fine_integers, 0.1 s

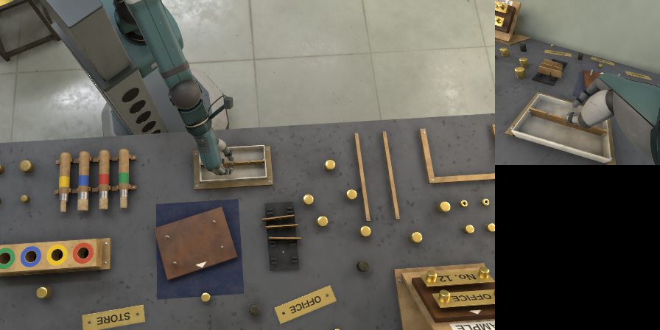R -25 -520 60, 33 -34 -88, -70 -71 1, 6, tips 16 31 125, 16 62 126, 7 43 72. Base. Camera -203 -792 1207, 18 20 -96, 76 -64 1
-2483,-52048,6004,26582,-10911,6631,624,1563,3123,12450,1575,6224,12559,658,4268,7230,0,0,0

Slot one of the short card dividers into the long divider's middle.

-2739,-57228,7214,26314,-10913,6902,600,1563,3137,12450,1574,6231,12568,655,4274,7315,2,0,-1
